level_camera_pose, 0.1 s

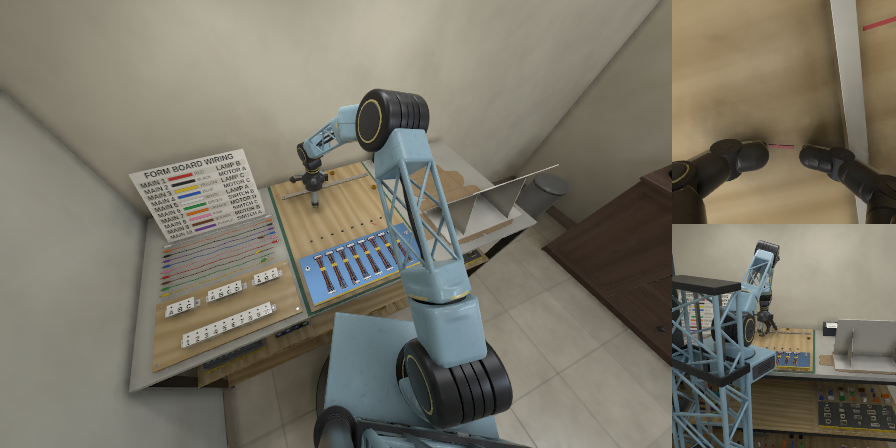R -100 809 744, -1 100 0, -9 0 100, 27, tips 0 -26 158, 30 125 157, 0 25 160, -30 123 158. Base. Head 7 54. Camera 827, 0 81 59, 100 0 0
R475702436499600500491500600027t500500500i500500500m500500500r500500500 B500500500 E500500

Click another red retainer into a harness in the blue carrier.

R475703436499600500491499600028t500499501r500502499
